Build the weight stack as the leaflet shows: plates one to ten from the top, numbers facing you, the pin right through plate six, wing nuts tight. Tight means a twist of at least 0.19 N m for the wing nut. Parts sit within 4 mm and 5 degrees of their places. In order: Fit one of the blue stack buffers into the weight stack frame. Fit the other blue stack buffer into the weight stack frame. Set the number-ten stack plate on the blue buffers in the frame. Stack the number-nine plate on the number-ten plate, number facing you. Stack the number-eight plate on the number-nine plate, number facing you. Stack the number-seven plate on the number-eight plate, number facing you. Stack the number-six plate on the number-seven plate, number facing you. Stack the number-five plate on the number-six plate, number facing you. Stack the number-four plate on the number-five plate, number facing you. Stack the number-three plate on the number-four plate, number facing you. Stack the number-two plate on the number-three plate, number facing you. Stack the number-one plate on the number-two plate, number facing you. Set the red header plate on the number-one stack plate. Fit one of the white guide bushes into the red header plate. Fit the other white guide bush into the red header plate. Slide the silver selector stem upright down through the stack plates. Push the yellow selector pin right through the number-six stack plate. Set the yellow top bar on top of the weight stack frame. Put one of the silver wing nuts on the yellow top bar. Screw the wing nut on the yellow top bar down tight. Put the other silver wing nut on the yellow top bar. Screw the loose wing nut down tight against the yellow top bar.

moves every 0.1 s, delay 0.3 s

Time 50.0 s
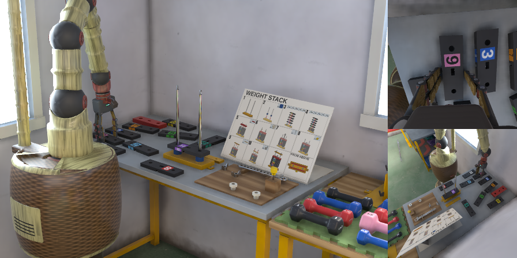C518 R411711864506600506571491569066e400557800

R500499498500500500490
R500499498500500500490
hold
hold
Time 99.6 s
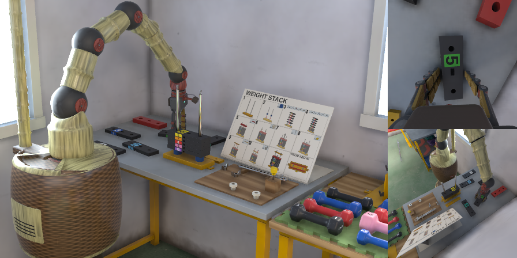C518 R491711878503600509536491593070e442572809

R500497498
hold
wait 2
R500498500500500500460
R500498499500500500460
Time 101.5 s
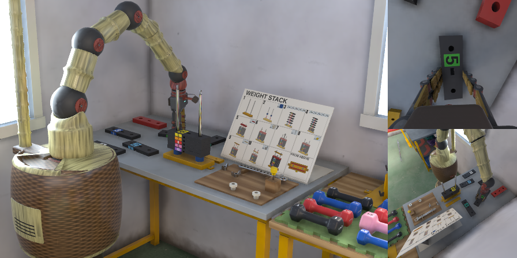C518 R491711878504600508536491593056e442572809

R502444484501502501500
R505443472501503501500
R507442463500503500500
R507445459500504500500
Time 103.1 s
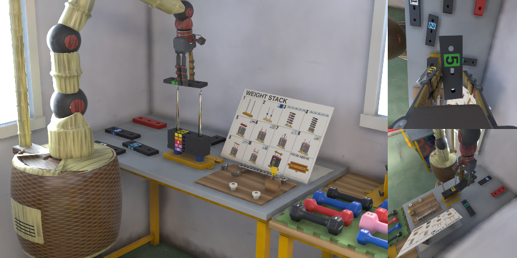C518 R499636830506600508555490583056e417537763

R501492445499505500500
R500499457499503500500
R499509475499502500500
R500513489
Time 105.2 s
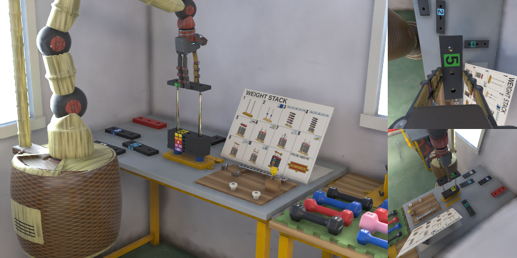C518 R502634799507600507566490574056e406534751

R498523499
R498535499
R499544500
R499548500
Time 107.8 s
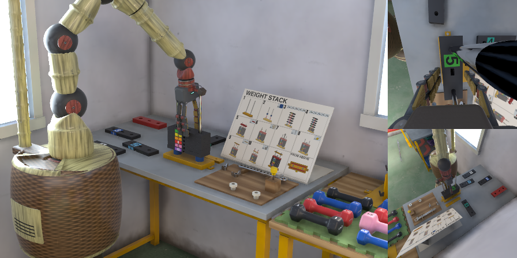C518 R502681799508599507566490574067e426543760

R526488531
R533496540500503501500
R530503540501510500500
R521507537501519500500
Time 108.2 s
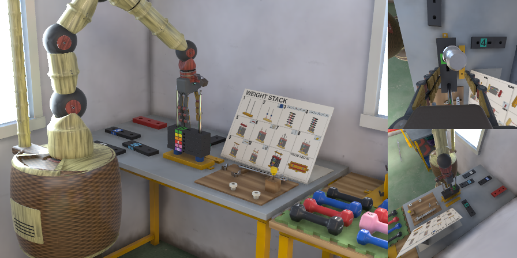C518 R505672803508599507566490574067e424541760

R513510535501527499500
R509512535501532499500
R506517536501535499500
R504519535501535500500
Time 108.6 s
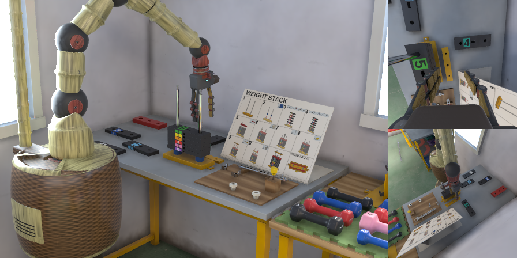C518 R517673818507600505576491565067e436547770

R502520534501535500500
R500520533501535499500
R499521531501535499500
R499521528501535500500
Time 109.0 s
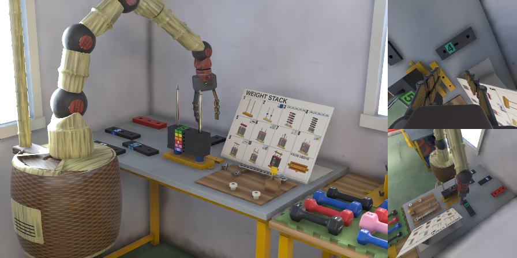C518 R520680833509600501597491523067e443553780

R500521524501535500500
R499521521501534500500
R499520516502531499500
R499518513502526499500
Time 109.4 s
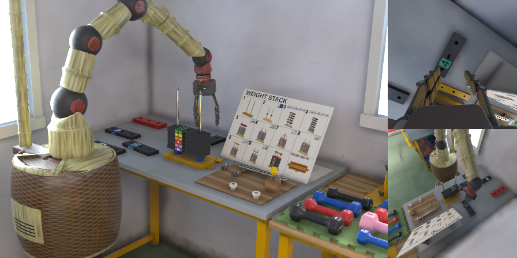C518 R521689846509600496596491474067e448562791

R500519507501516500500
R500519502500507500500
R500513500
hold
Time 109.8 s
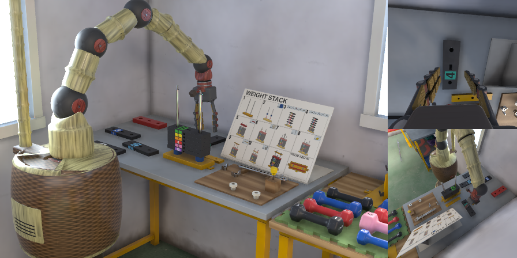C518 R521698853507600494576490436067e452569799

hold
R499498498
hold
hold
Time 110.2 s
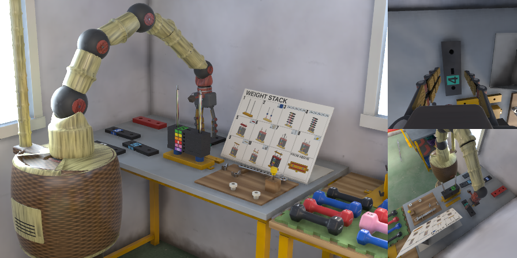C518 R521704855507600493572490431067e454573801

R500499499
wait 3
R497505495
R495512492501500500500
R496517493
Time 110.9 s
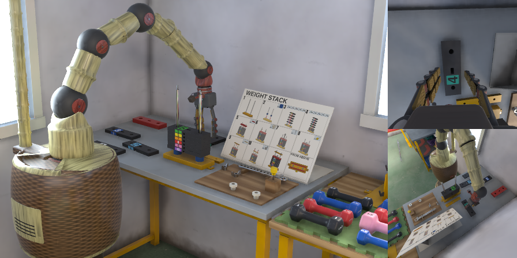C518 R521704854507600493572490431067e454573801

R499515497
R500510499
hold
hold
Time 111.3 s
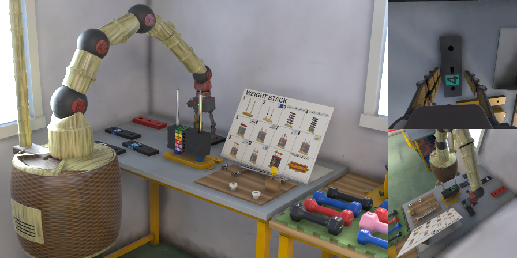C518 R520709852507600494572491431067e454574801

hold
hold
hold
R499499500500500500460
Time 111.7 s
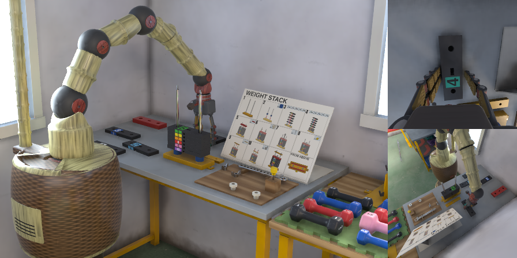C518 R520711852507600494572491431067e455575801

R499498499500500500460
R499498499500500500460
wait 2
R500499500500500500460
R500498500500500500490
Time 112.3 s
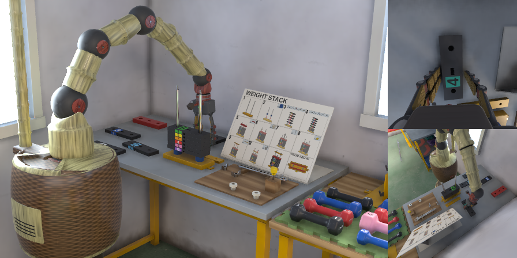C518 R520711852507600494572491431066e455575801

R500498500500500500490
R500498500500500500490
hold
R500493499
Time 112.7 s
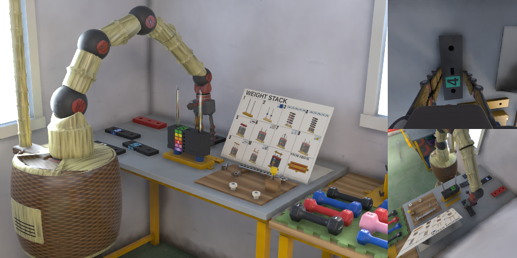C518 R520711852507600494572491431056e455575801

R500482499
R499468497500504500500
R497455493501510499500
R493444485501517499500
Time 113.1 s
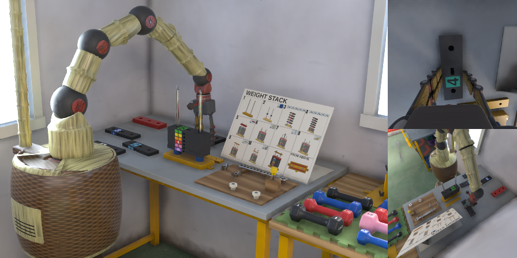C518 R520711852506600494572491431056e455575801

R491437478501525499500
R490432474500530499500
R490433471500532500500
R490432471500533500500
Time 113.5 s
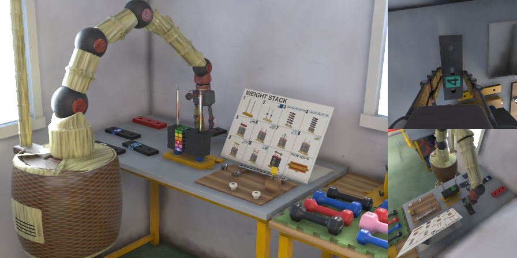C518 R518698849506600493563491423056e450567796

R490432471500533500500
R489432471500533499500
R488432471500533499500
R486432472500533500500
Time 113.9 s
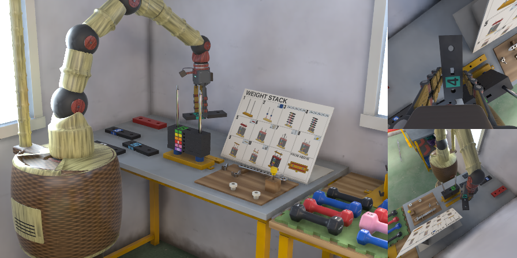C518 R514672838502600491524491403056e441553784

R485432472500533500500
R484438468499532500500
R482447461499529499500
R481464457499523499500
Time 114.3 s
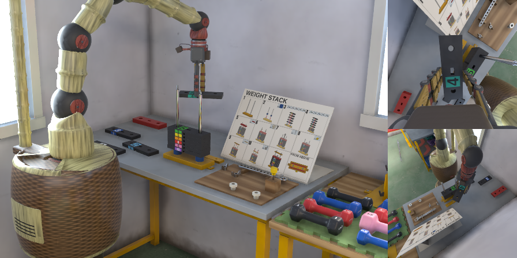C518 R509647827498600491477491403056e431543773

R482481459500517500500
R487499469499510500500
R494512484499505500500
R498513495
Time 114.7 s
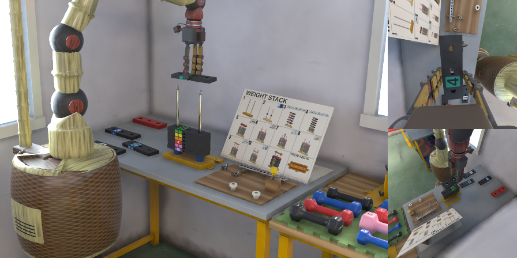C518 R502628812495600493441491420056e419537761

R499506499
hold
hold
hold
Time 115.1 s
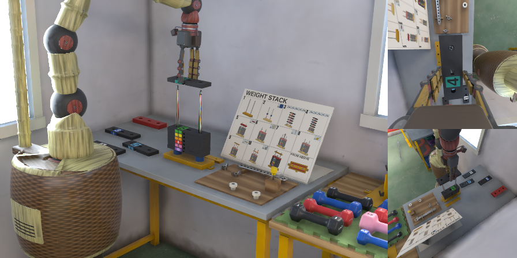C518 R499632804494600493433491426056e415536758

hold
hold
R499495501
hold
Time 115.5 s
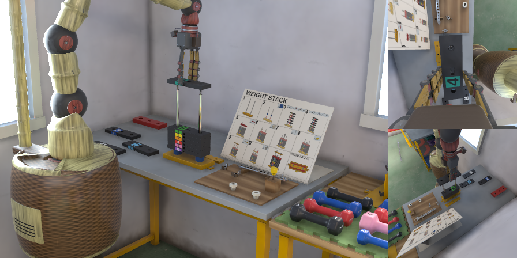C518 R498632804494600493433491426056e415536757

hold
hold
R499499497
R499504496
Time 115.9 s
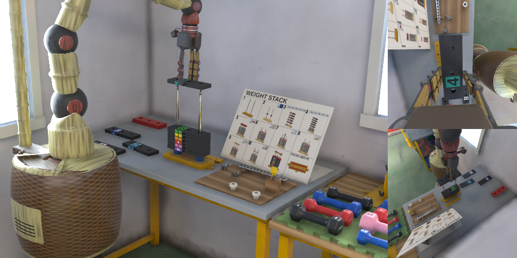C518 R498632804494600493433491426056e415536758

R498508497
R498509499
R499509500
R499511499
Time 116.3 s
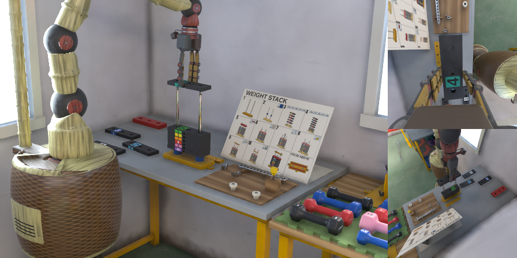C518 R498634803494600493433491426056e415536757

R499519499
R499529499
R499539500
R499545500
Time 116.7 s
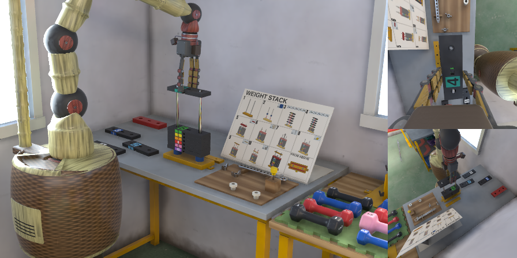C518 R498641803494600493433491426056e416537758

R499548500
R499547499
R499538499
R499528499
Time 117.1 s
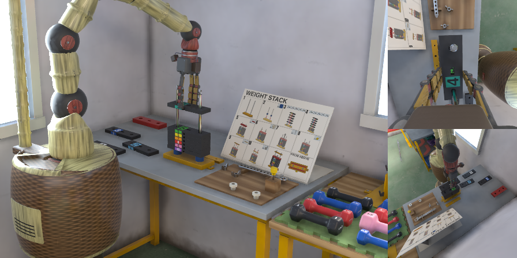C518 R498659803494600493433491426056e421540761

R499516499
R499508499
R499501500
hold
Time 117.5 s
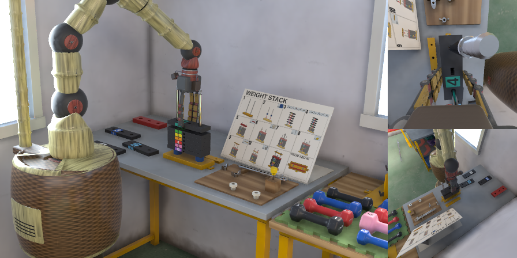C518 R498675803494600493433491426056e428544765

hold
R499500500500500500511
R499499499
hold
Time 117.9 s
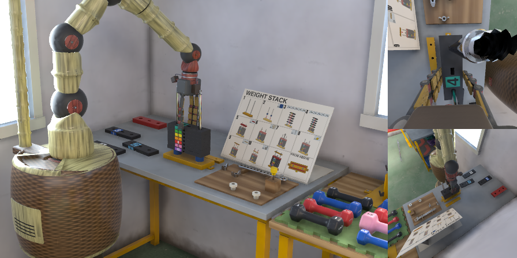C518 R499677803494600493433491426056e430545766

hold
hold
hold
hold
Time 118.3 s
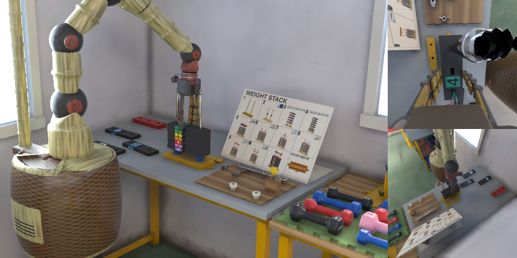C518 R498677803494600493433491426056e430545766

hold
R499487499
R501477501
R509474511
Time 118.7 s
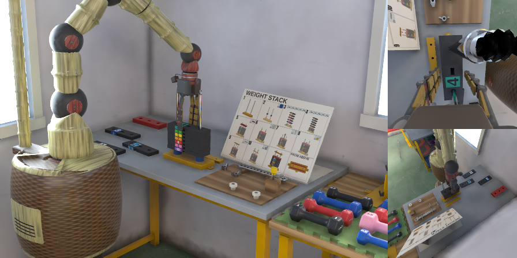C518 R498677803494600493433491426067e430545766

R517482521
R527491534
R528498541
R511503546
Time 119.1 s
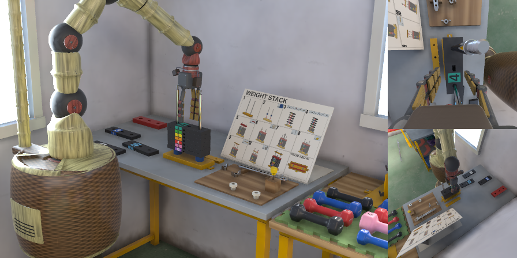C518 R501670806494600493433491426067e429544765

R489505546
R468507548
R458510548
R452514547502500499500
